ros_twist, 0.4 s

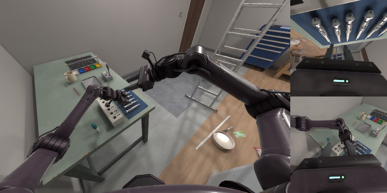R 501 41 346, 19 85 -49, 98 -15 12, 46. L 658 73 71, 39 -54 -75, 89 42 17, 32. Camera 137 -7 629, 70 -6 -71, -8 -100 0

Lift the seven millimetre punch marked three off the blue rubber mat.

right_twist: {linear: {x: 0.006, y: 0.001, z: -0.002}, angular: {x: 0.00, y: -0.01, z: 0.01}}
right_gripper: {position: 0.046}
left_twist: {linear: {x: -0.008, y: -0.005, z: 0.001}, angular: {x: 0.60, y: -0.88, z: -1.17}}
left_gripper: {position: 0.032}
